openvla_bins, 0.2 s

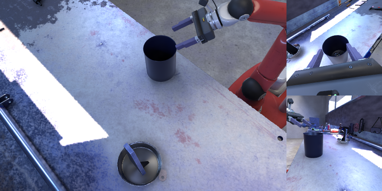R 122 -207 971, -85 33 41, -9 -86 49, 76. Camera 1823, -9 -49 -87

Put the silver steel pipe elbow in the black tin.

144 119 116 127 114 136 185
